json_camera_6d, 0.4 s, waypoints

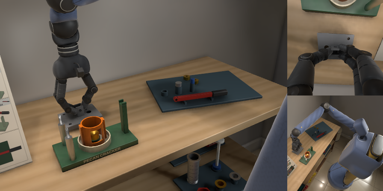R -214 33 879, 4 89 46, -87 26 -43, 15, tips 0 -19 176, 15 19 177, -15 19 178. Camera 481, -4 -89 -46
{"arm": {"position": [-0.214, 0.033, 0.879], "rotation": [0.498, 0.378, -0.780, -0.866, 0.261, -0.426], "gripper": 0.015, "thumb": [0.000, -0.019, 0.176], "index": [0.015, 0.019, 0.177], "middle": [-0.015, 0.019, 0.178]}}

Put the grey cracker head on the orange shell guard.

{"arm": {"position": [-0.213, -0.036, 0.826], "rotation": [0.498, 0.378, -0.780, -0.866, 0.261, -0.426], "gripper": 0.000, "thumb": [0.000, 0.002, 0.166], "index": [0.015, 0.002, 0.170], "middle": [-0.015, 0.003, 0.171]}}
